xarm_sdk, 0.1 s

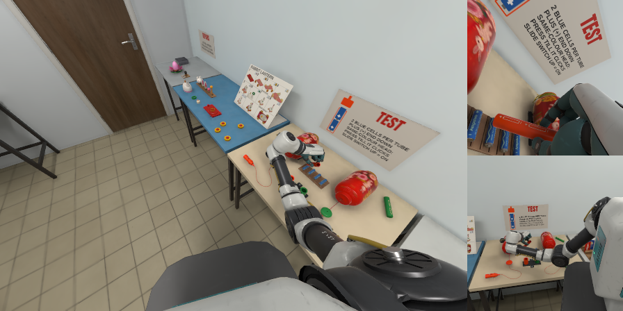R 435 -488 116, -33 -37 -87, 12 -93 35, 5, tips 16 34 124, 15 63 125, 6 45 63, -10 42 56, -22 41 51. Base. Camera 76 -21 690, 64 -14 -76, -21 -98 0
arm.set_servo_cartesian([435.0, -488.1, 115.7, 158.2, 20.7, -0.5])
arm.set_gripper_position(43)
arm.move_thumb(15.6, 34.2, 124.2)
arm.move_index(15.1, 63.4, 125.3)
arm.move_middle(6.3, 44.7, 62.9)
arm.move_ring(-10.2, 42.2, 56.4)
arm.move_little(-21.7, 41.3, 50.9)
base.move(0.0, 0.0, 0.0)

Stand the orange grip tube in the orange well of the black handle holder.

arm.set_servo_cartesian([428.5, -447.0, 127.1, 163.5, 34.0, 11.0])
arm.set_gripper_position(0)
arm.move_thumb(16.6, 49.7, 119.2)
arm.move_index(18.1, 46.4, 119.3)
arm.move_middle(6.3, 44.6, 63.0)
arm.move_ring(-10.6, 42.3, 56.2)
arm.move_little(-21.2, 40.9, 51.3)
